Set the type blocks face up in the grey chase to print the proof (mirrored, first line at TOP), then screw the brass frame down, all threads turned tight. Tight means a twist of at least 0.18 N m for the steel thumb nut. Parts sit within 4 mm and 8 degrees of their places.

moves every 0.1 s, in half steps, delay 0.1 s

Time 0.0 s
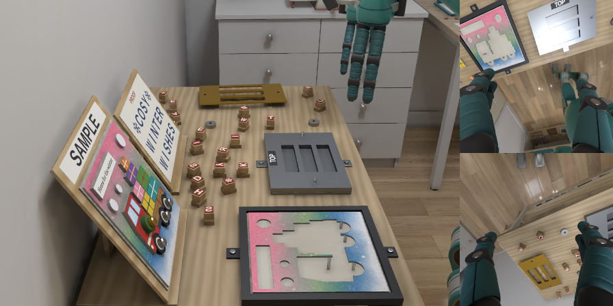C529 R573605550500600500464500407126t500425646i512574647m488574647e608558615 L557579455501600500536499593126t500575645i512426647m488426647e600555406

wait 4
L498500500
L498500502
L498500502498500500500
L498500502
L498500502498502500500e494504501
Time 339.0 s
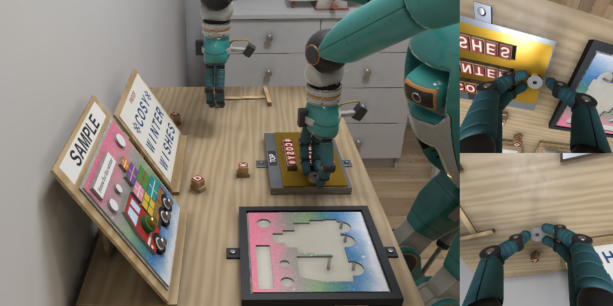C529 R496620530500600500504500400017t500482645i512516646m488516646e530562596 L541630463500600499518499402029t500524645i512478647m488477647e583532415

R548502482500414500500e501500504
R547500480500414500500
R547500480500416498500
R547500480500414498500
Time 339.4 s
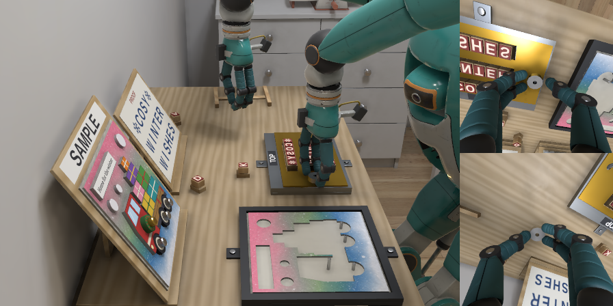C529 R508620525500600500569500428017t500482645i512516646m488516646e530562597 L541630463500600499518499402029t500524645i512478647m488477647e583532415

R548502482502414500500
R548500482500416500500e499498492
R547500480500416500500
R547500480500414500500
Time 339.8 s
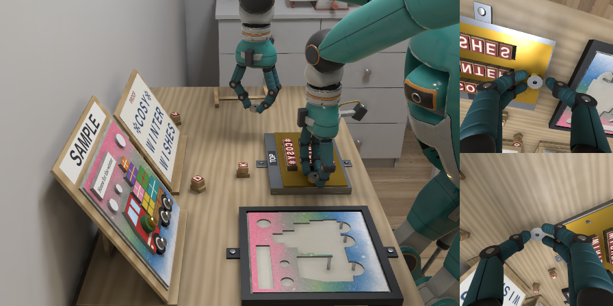C529 R517620522500600500597500476017t500482645i512516646m488516646e530563595 L541630463500600499518499402029t500524645i512478647m488477647e583532415

R548502482500414500500
R547500480500414500500e497500484
R545500480500416500500
R547498480500414500500
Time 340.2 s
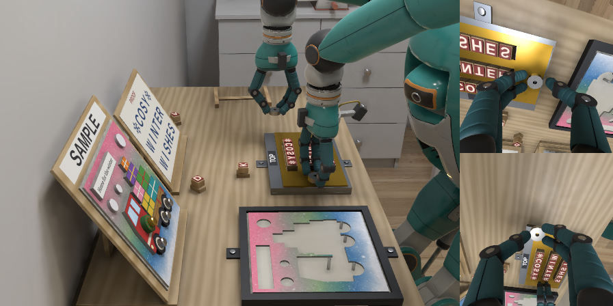C529 R528621517500600500589500546017t500482645i512516646m488516646e529563592 L541630463500600499518499402029t500524645i512478647m488477647e583531415

R548502482502414500500
R548500482500414500500
R547500480500416500500e496500478
R544504482500422500500
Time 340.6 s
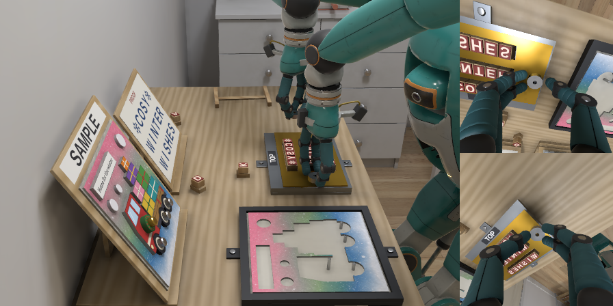C529 R539621513500600500543500590017t500482645i512516646m488516646e528565587 L541630463500600499518499402029t500524645i512478647m488477647e583532415

R536514486500434500500
R527522489500452500500
R513528494500476500500
R504522499500490498500
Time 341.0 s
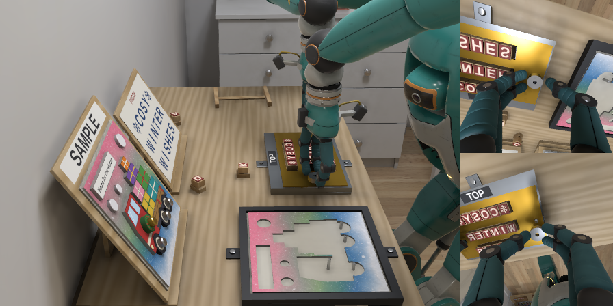C529 R543625511500600500516500599017t500482645i512516646m488516646e528568584 L541630463500600499518499402029t500524645i512478647m488477647e583532415

R500510500
R500502500
hold
hold
hold
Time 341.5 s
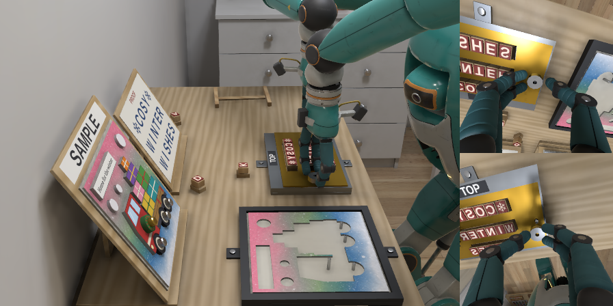C529 R544626511500600500514500599017t500482645i512516646m488516646e528569584 L541630463500600499518499402029t500524645i512478647m488477647e583532415

R490504502
R480510503
R480512503
R486510500
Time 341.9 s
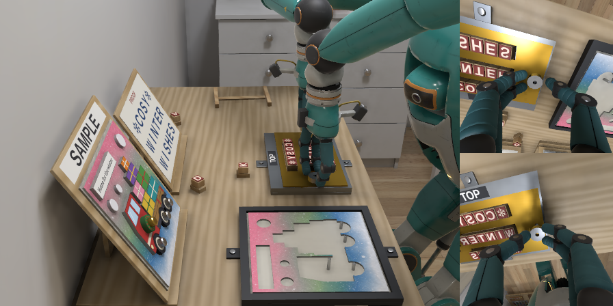C529 R540628511501600500514500599017t500482645i512516646m488516646e528570585 L541630463500600499518499402029t500524645i512478647m488477647e583532415

R494508499
R500508500
hold
Rt500504499
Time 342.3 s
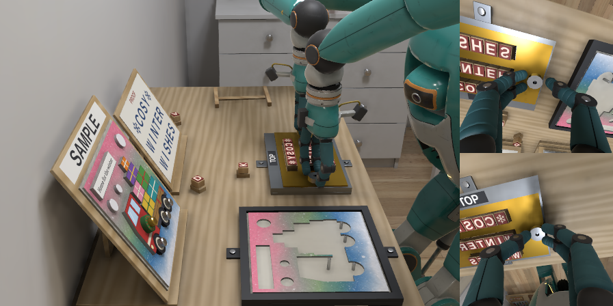C529 R540629511500600500514500599016t500483645i512516646m488516646e527571585 L541630463500600499518499402029t500524645i512478647m488477647e583532415

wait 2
Rt500502500i500499500m500498500
Rt500499500i500499500m500499500
Rt500498500i500502500m500501500
Rt500497500i500503500m500503500
Rt500497500i500504500m500504500
hold
Rt500498500
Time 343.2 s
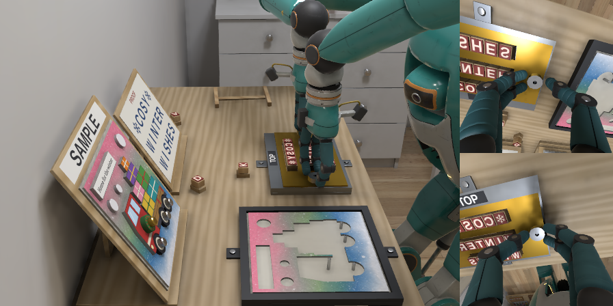C529 R540629511500600500514500599025t500479645i512521646m488521647e527571585 L541630463500600499518499402029t500524645i512478647m488477647e583532415

Ri500502500m500502500
Rt500498500
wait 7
R498502500500500502500
L498502500502500500500
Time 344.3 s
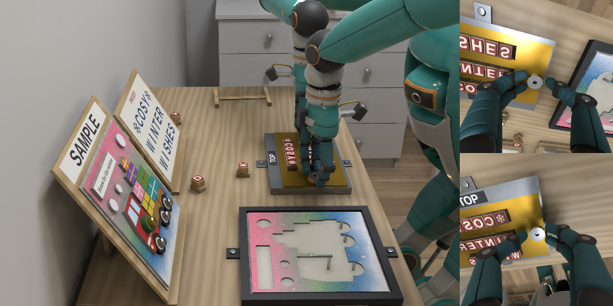C529 R540630511500600500514500599027t500477645i512522646m488522647e527571585 L541630463500600499518499402029t500524645i512478647m488477647e583532415

hold
hold
hold
Rt500504501i500496501m500495500 Lt500495500i500506500m500505500
hold
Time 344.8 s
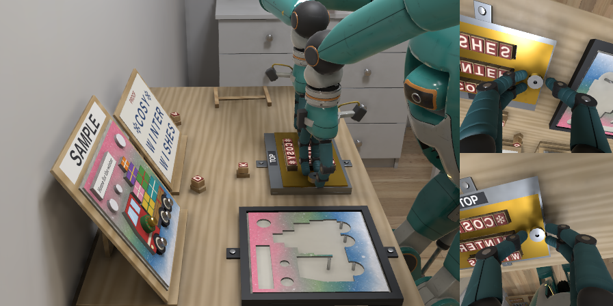C529 R540630511500600500514500599026t500478645i512521646m488521647e527571585 L540630463500600500518500402027t500523645i512479647m488478647e583532415

Rt500504500i500496500m500495500 Lt500495500i500506500m500505500
Rm500498499 Lt500498499i500502499m500502499
Rt500505498i500496498m500496498 Lt500495498i500504498m500504498
Rt500506498i500496499m500495499 Lt500491497i500507498m500507498
Rt500504498i500497499m500496499 Lt500490496i500508497m500508497
Rt500504499 Lt500491497m500508498
R500500500500526500500t500505498i500497499m500495498 L500498500500526500500t500491497
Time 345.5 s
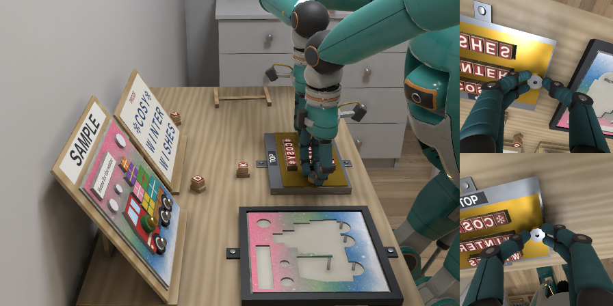C529 R540630511500600500514500599017t500482645i512516646m488517647e527571585 L540630463500600500518500402017t500517645i512484646m488483646e583532415

R498500500500572500500t500507498i500496499m500494498e501492496 L500498500500570500500m500508498
R498500500500604500500 L500500500500602502500
R498500500500614500500 L498500500500612502500
R498500500498616500500e500494500 L500500500498616500500e498516490
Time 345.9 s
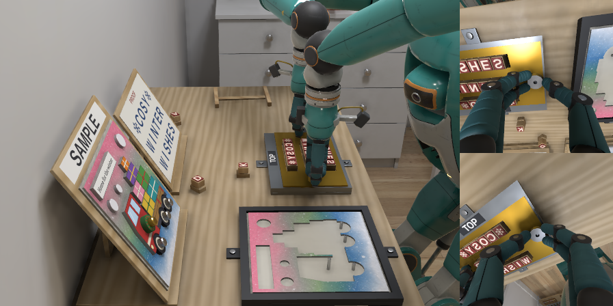C529 R539630511499600500565500576016t500483645i512515646m488517646e528570585 L540630463500600500463500407017t500517645i512485646m488483646e583536412

R500500500498616500500 L500500500498616500500
R500500500498614498500 L500498500500614502500
R500500500500614498500t500505498e500492500 L500500500500614502500e500512490
R500500500500616500500t500506498i500495498m500493498 L500500500498614500500
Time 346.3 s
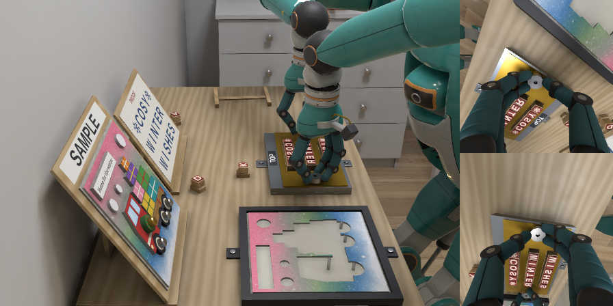C529 R539630512500600500599500489016t500483645i512516646m488517646e528569585 L540630463500600500402500478017t500518645i512485646m488483646e582539410

R500500500498616500500t500507498i500494498 L500500502498616500500
R500500498498614500500t500508497i500493497m500492497e500492500 L502500500500614500500e501512492
R500500498500614500500 L502500500500614502500
R500500498500616500500 L502500500500616502500
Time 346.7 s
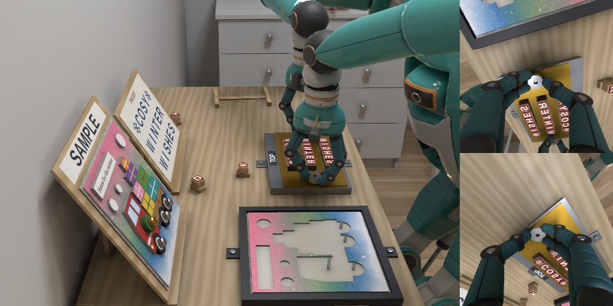C529 R540630512500600500556501417015t500483645i512515646m488516646e528567585 L540630464500600500420500560017t500518645i512485646m488484646e582542409

R498500498498616500500t500509497m500493498 L502500500498614500500e499510494
R498500498498618500500 L502500500498616500500
R498500498498616500500e502488500 L502500500498616500500t500489496i500505499e501508494
R498500498500614500500 L502500498500614500500
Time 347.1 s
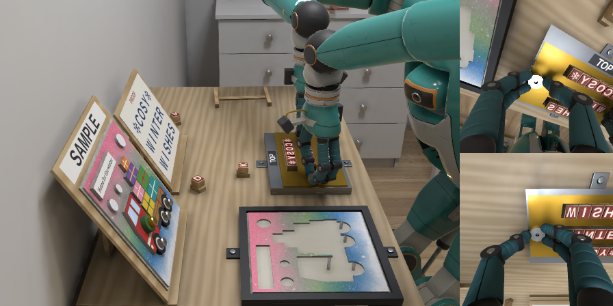C529 R540630512500600500484500401015t500483645i512515645m488516646e528566585 L540630464500600500482500598017t500518645i512485646m488484646e582545407

R498500498500616500500 L504500497500616500500e505508491
R498500498498616500500 L504500497500616500500
R498500498498616500500 L502500498498616500500
R498500498500616500500e502488498 L501500496498614500500e501508496
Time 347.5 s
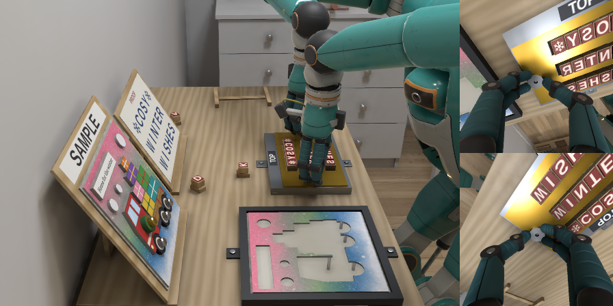C529 R540630512500600500415500447015t500483645i512515645m488515646e528565585 L541630464500600500563500578017t500518645i512485646m488484646e582548406

R498500498500618500500 L501500496500616500500
R498500498500616502500 L501500496500614500500e503508493
R498500498500614500500 L501500496498614502500
R498500498498616500500 L501500496498616502500e502504498
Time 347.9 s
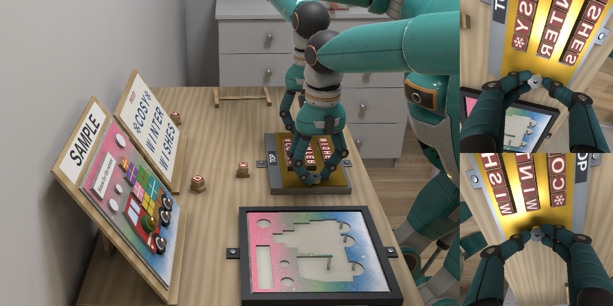C529 R540630511500600501405500531015t500483645i512515645m488515646e528563584 L541630464500600500600500503017t500518645i512485646m488484646e582549405

R498502500498616500500 L499500496498616500500
R498500500500588500500e502490498 L499500496500588500500t500492497
R498500500500542500500t500508497i500496499m500495499 L499500496500542500500
R498500500500512500500t500509496i500495498m500494498 Lm500507497
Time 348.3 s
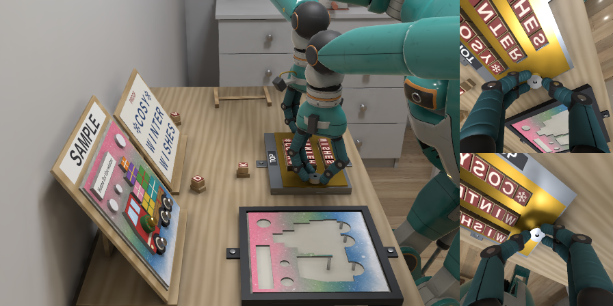C529 R540630511500600500450500586015t500483645i512515645m488516646e529561584 L541630464500600501576501436017t500517645i512484647m488483647e582551404

Rt500508497i500496499m500495498
Rt500509496i500495498m500494498
Rt500505498i500497499m500497499 Lt500496499i500503499m500504499
Rt500500501i500501500m500500501 Lt500501500i500501500m500500501
Rt500499500i500502500m500502500 Lt500502500i500499500m500499500
Rt500498500i500503500m500503500 Lt500503500i500497500m500498500
Rt500497499i500504500m500504499 Lt500503500i500496500m500497500
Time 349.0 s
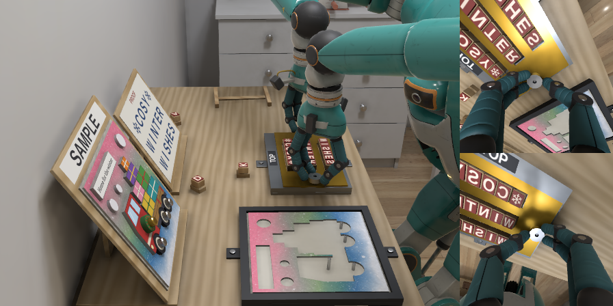C529 R540630511500600500450500587020t500480646i512517645m488518647e529561585 L541630463500600500576500435022t500519645i512481647m488480647e582551404

Ri500503500m500503500 Lm500497500
Ri500501500 Lm500498500
Rt500499500i500501500m500502500 Lt500501500
R502498500500474500500i500502501 L500498502500474500500t500501500
R502494500500426502500m500501500 L500494502500426500500t500501500e501488504
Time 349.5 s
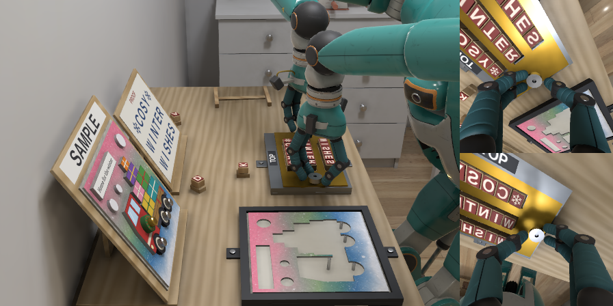C529 R540630511500600500448500585025t500478645i512519645m488521646e529561585 L541630463500600500578500437026t500521645i512479647m488478647e582551404

R500494500502394502500i500502501 L500492502502394498500t500501500
R500496502502382500500 L500496502502382498500
R500500502502380500500e498508502 L500500500500380500500e499488506
R500498500500380500500 L500500502500380500500
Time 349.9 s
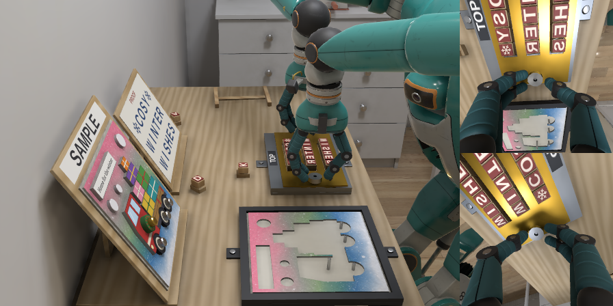C529 R540629512499600500401499514026t500478645i512521647m488521646e528563585 L541629463500600500598500521027t500522645i512479647m488478647e583548405

R500500502500380500500 L500500502502380500500e501486506
R500502502502382500500 L498500500502382500500m500501499
R500500500502380500500e500502498 L498500500500380498500
R498498500500382500500 L498500502500382498500
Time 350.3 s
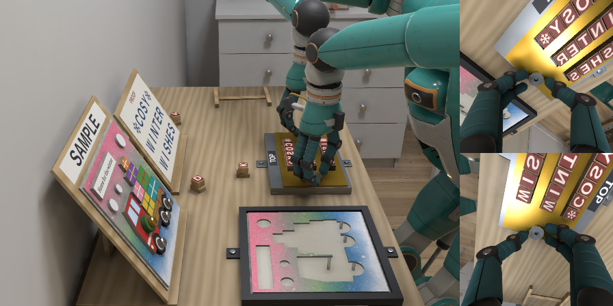C529 R540629512500600501428500431026t500478645i512521647m488521646e528564585 L541629464500600500544500590027t500522645i512479647m488479646e582546406

R498498500500382500500 L498498500500382500500e501486506
R500500500500380500500 L500500500502382500500
R500500500500380502500 L500500500502382500500e503486506
R498500500500382502500 L500500500500382500500
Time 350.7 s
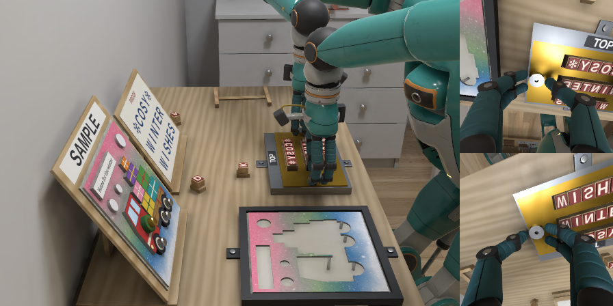C529 R540629512499600500508500400026t500478645i512521647m488521646e528567586 L540629464500600500459500591027t500522645i512479647m488479646e583543408

R498500500502382500500e500504498 L500498500500380498500e500484510
R500500500502380500500 L500500500502380498500
R500500498502378500500 L498500498502380500500
R500500498500380500500e500504498 L500500498500380500500e500484510
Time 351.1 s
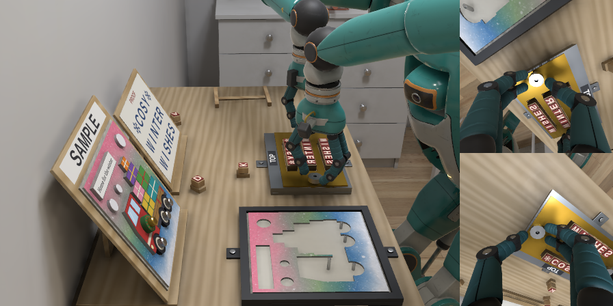C529 R539629512500600500576500435026t500478645i512521647m488521646e528568585 L540629464500600500406500535027t500522645i512479647m488479646e583541409

R500500498500382500500 L500500500500380498500
R500502500500380502500 L500502500500380498500e500480512
R500506500500380502500 L500504498502380498500
R500504498500382500500 L500504500502382500500
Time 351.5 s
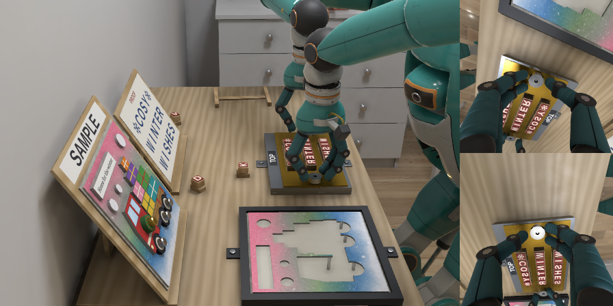C529 R539629512499600500596501530026t500478645i512521647m488521646e528570585 L540629463500600500420500440027t500522645i512479647m488479646e583537411

R500502498502382500500e500504498 L502504500500382500500e500482514
R500504500502380502500 L502504500500382498500
R502502500500408502500 L500502500500408498500
R502502500500456500500 L500500500500454500500
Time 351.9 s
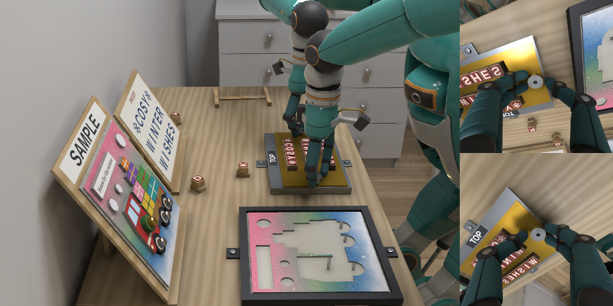C529 R539630511499600500549500587026t500478645i512521647m488521646e527571585 L540630463500600500483500401027t500522645i512479647m488479646e583534414

R500500500 L500500500
hold
R500500500500500500500
hold
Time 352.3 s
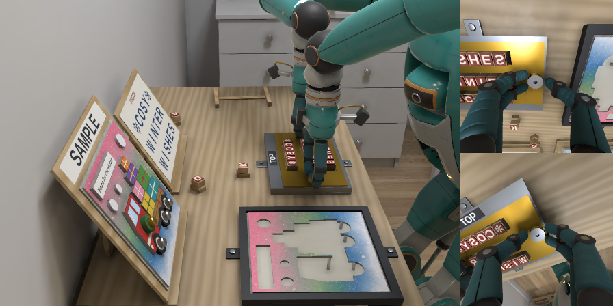C529 R540630511499600500539500592026t500478645i512521647m488521646e527572585 L540630463500600500495500400027t500522645i512479647m488479646e583533414

hold
Rt500504500i500495500m500496500 Lt500495500i500506499m500504500
hold
Ri500495500m500496500 Lt500495500
Rt500501500i500499500m500499500 Lt500499500i500501500m500499500
Rt500504499i500496499m500497499 Lt500496498i500503499m500502499
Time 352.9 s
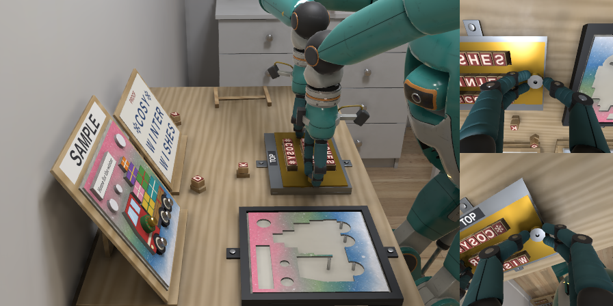C529 R540630511499600500539500592018t500482645i512517646m488517646e527572585 L540630463500600500495500400019t500518645i512483646m488482646e583533414

Rt500508497i500493497m500494498 Lt500491496i500506498m500505498
Rt500510496i500492497m500493497 Lt500490496i500508497m500507498
Rt500510496i500492497m500492497
R500500500500526500500t500509497 L500500500500526500500t500491497
R498500500500574500500m500493498e500492502 L500500500500574500500e499508494
R498500500498608500500 L500498500500608500500
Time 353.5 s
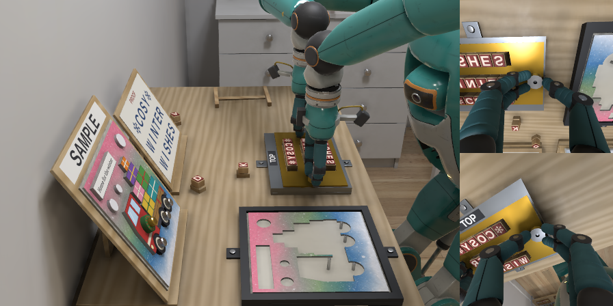C529 R540630511499600500553500585016t500483644i512516646m488517646e527571585 L540630463500600500479500402017t500518645i512484646m488483646e583534413

R500498500498618500500 L498500500500618502500
R500500500500620498500e500494502 L500500502500620502500e500516488
R500500500500620498500 L500500502498618502500
R500500500498620500500 L500500502498620500500
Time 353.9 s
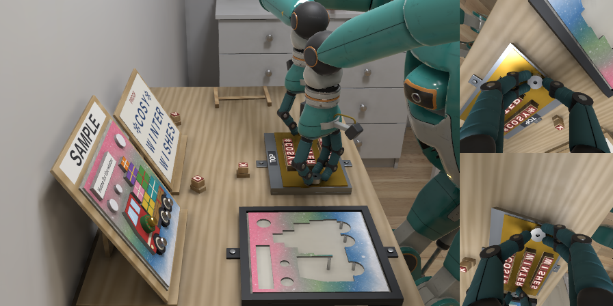C529 R539630512500600501600500503016t500483645i512516646m488517646e528570585 L540630463500600500407500463017t500518645i512484646m488483646e582538411

R500500500498620500500e500492500 L500500500498620500500e498516490
R500500498498620500500 L502500500500620500500
R500500498500620500500 L502500500500620500500e501512492
R500498498500618500500 L502500500500618500500
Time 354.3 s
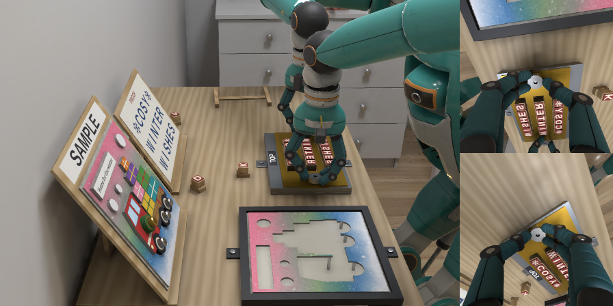C529 R540630512500600500573500431016t500483645i512516646m488517646e528568585 L540630464500600500408500540017t500518645i512484646m488484646e582542409

R500500498498618500500 L502500500498618502500
R498500498498620500500e500490500 L504500499498620502500e501510494
R498500498498620500500 L504500499500620500500
R498500498498622500500 L504500497500620500500e501512494
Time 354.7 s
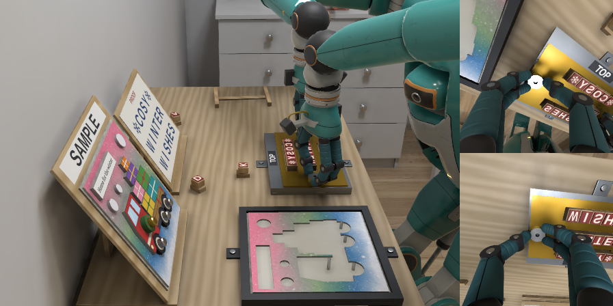C529 R540630512500600500493500400016t500483645i512516646m488516646e528567585 L540630464499600500473500596017t500518645i512484646m488484646e582545407

R498500498500620500500 L502500498498618500500
R498500498500618500500 L502500498498618500500e501508494
R498500498500620500500 L501500496498620500500
R496500499498620500500 L501500496498620500500e503506493
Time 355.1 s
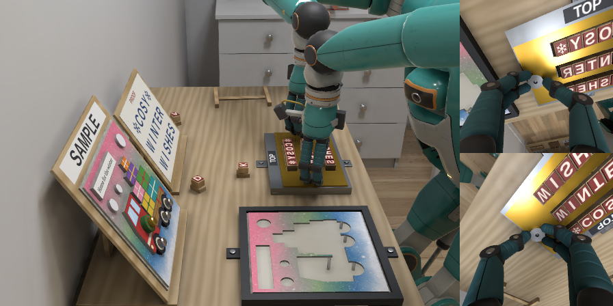C529 R540630512500600500412500453016t500483645i512515646m488516646e528566585 L541630464500600500567500574017t500518645i512484646m488484646e582547406

R496500499498618500500e502488500 L501500496500618500500
R498500498500620500500 L501500496500620500500
R498500500500620500500 L501500496498618500500
R498500500500622500500 L499500496498620502500e501508496
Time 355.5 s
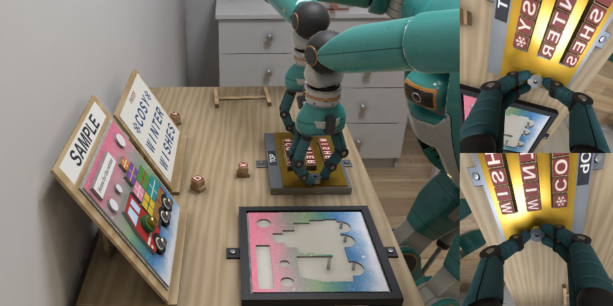C529 R540630511500600500404500528016t500482645i512515646m488516646e528564585 L541630464500600500600500506017t500518645i512484646m488484646e582549405

R498500500500620500500 L499500496498620502500
R498500500500592500500e502488498 L499500496500594500500
R498500500500544500500 L499500496500544500500
hold
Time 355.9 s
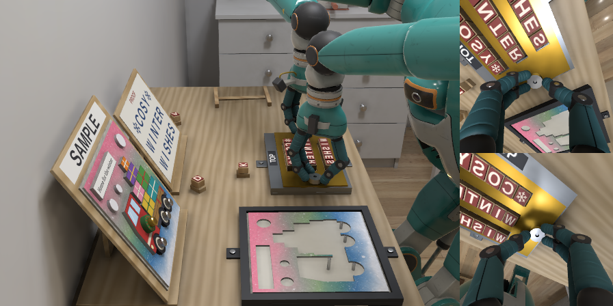C529 R540630511500600500450500586016t500482645i512515646m488516646e528562585 L541631464500600501576500436017t500517645i512483646m488483646e582551404

hold
Rt500508497i500496499m500496499 Lt500493497i500506498m500505498
Rt500503499i500499499m500499499 Lt500498499i500502499m500502499
Rt500499500i500501500m500501500 Lt500501500i500499500m500499500
Rt500498500i500502500m500502500 Lt500502500i500498500m500498500
Rt500497500i500503500m500503500 Lt500503500i500498500m500497500
Lm500498500
Li500499500m500499500
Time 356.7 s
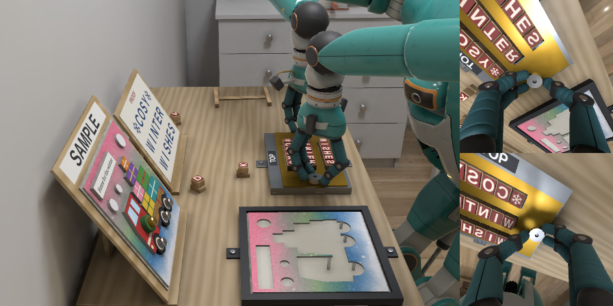C529 R540630511500600500450500587023t500479645i512518646m488519646e528562585 L541631463500600500577500436024t500521645i512480646m488480646e582551404

Ri500502500m500501500
R500500500500492500500i500502500m500501500 L500500500500492500500
R502496500500452502500t500499500i500502500m500502500 L500496502500452498500t500501500e499490504
R502492500500408502500 L500492502500408498500
R500494500502384500500 L500492502500384500500i500499500m500499500e501486506
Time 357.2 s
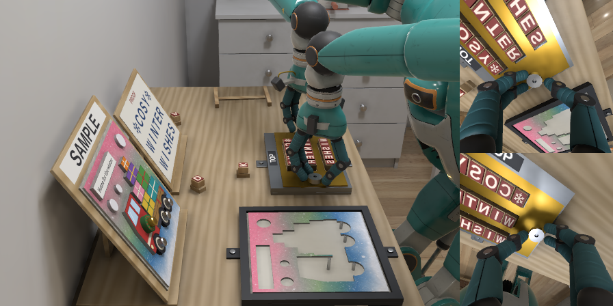C529 R540629511499600500423499564026t500478645i512520646m488521646e528562585 L541629464500600500594500466025t500521645i512479646m488480646e582549405

R500498500502380500500i500501500 L500500500502380500500t500501500e501488506
R500498502500380500500 L500500502502380500500
R500498502500382500500 L500498502500382500500
R500502502502382500500e500506500 L500500502500382498500e499490506
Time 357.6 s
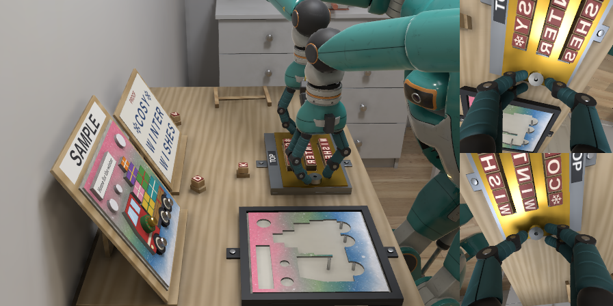C529 R540629512500600500402500480027t500478645i512521646m488521646e528565585 L541629464500600500585500552027t500522645i512479646m488479646e582547405

R500500500502380500500 L498500500502380500500
R500500500500382500500 L498500500502382500500e499488508
R498500500500382500500 L498500500500382500500
R498500500500380502500e500504500 L500500500500380498500e499484508
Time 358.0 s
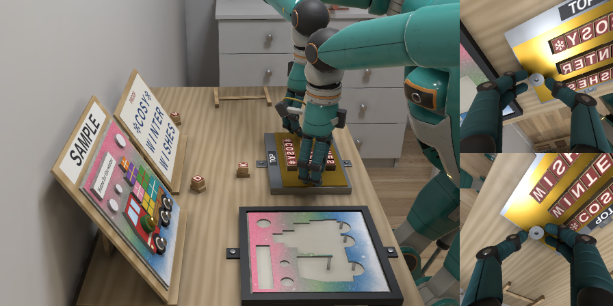C529 R540629512500600500444500417027t500478645i512521646m488521646e528567585 L540629464500600500524500597027t500522645i512479646m488479646e582545407

R500500500500380502500 L500500500502380498500
R500500500502380500500 L498498500502382500500
R498500500502382500500 L500500500500382500500e501486508
R498500500502382500500e500500498 L500500500500382500500
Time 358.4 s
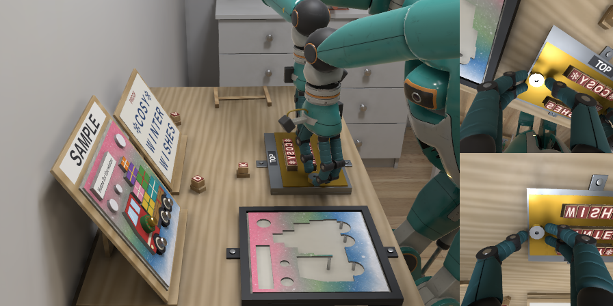C529 R540629512500600500530500405027t500478645i512521646m488521646e528568585 L540629464500600500439500579027t500522645i512479646m488479646e583542408

R500500500500382500500 L500500500500382498500
R500498498500380500500 L500498500502380498500
R500502498502380502500 L500500498502380500500e502484510
R500502498500380502500 L500502498500382500500
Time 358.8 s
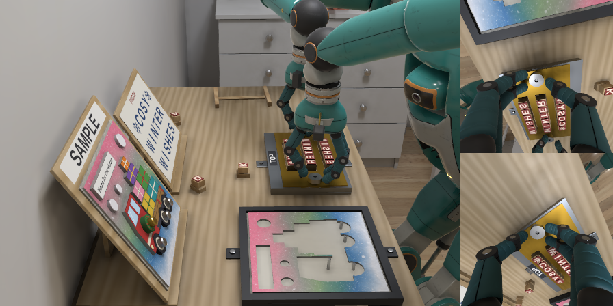C529 R539629512500600500597501474027t500478645i512521646m488521646e528569585 L540629463500600500400500491027t500522645i512479646m488479646e583539410

R500502500500380500500 L500504500500382498500
R500504500502380500500e500504500 L500504500502380498500e500484512
R500504498502382500500 L500502500502380500500
R500502498500382500500 L502504500500382500500
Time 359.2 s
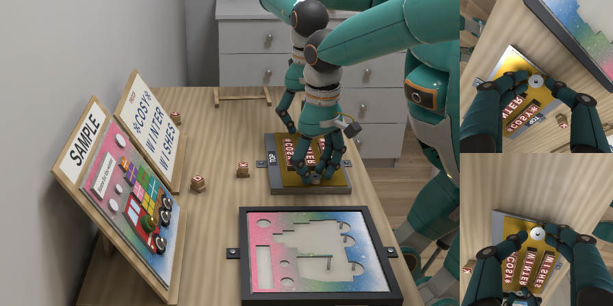C529 R539630511500600500587500550027t500478645i512521646m488521646e527571585 L540630463500600500435500424027t500522645i512479646m488479646e583535413

R500502500500390500500 L502504500500388498500e498482514
R500502500500430502500 L500502500500430498500
R500502500500474500500 L500500500500474500500
R502502500500496500500
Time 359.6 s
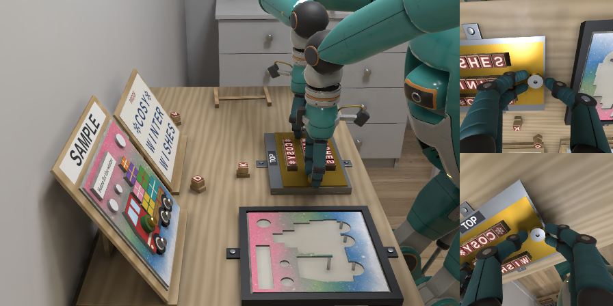C529 R539630511500600500539500592027t500478645i512521646m488521646e527572585 L540630463500600500495500400027t500522645i512479646m488479646e582533415

hold
Rt500503500i500497500m500497500 Lt500497500i500504500m500503500
Rt500504500i500496500m500496500 Lt500496500i500505500m500504500
Rt500504500
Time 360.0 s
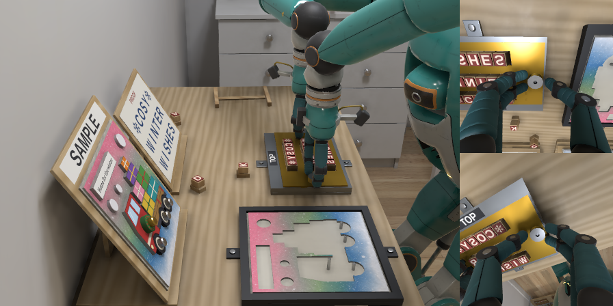C529 R540630511499600500539500592024t500479645i512520646m488520646e527572585 L541630463500600500495500400024t500521645i512480647m488480646e583533415

Rt500504500i500496500m500496500 Lt500496500i500503500m500504500
Rt500502499i500499500m500499500 Lt500498499i500502499m500501500
Rt500506498i500497499m500497499 Lt500494498i500505498m500503499
Rt500509496i500494497m500494497 Lt500491496i500507497m500506497
Rm500493498 Lm500506498
R500500500500508500500t500510497i500493498m500493498 L498500500500508500500t500491497i500507498m500507498
